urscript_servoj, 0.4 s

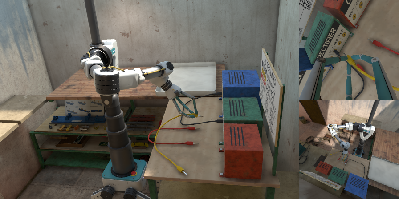R joints 101 59 -107 124 -128 66 73, 557 -197 123, 62 2 -79, -79 -5 -62, 15, tips 0 -12 198, 14 7 199, -12 6 199. Torso joints 395. Base. Camera 723 -1508 867, -26 86 -43, 96 24 -11
servoj([1.7700, 1.0333, -1.8726, 2.1724, -2.2254, 1.1436, 1.2668])
rq_move(233)
set_thumb([0.000, -0.012, 0.198])
set_index([0.014, 0.007, 0.199])
set_middle([-0.012, 0.006, 0.199])
set_torso([0.395])
set_base([0.000, 0.000, 0.0000])

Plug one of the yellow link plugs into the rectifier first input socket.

servoj([1.6257, 0.7155, -1.8523, 2.0734, -2.4969, 1.2372, 1.5719])
set_thumb([0.000, 0.005, 0.192])
set_index([-0.016, -0.008, 0.185])
set_middle([0.018, -0.007, 0.185])
set_torso([0.393])
set_base([0.000, 0.000, 0.0001])
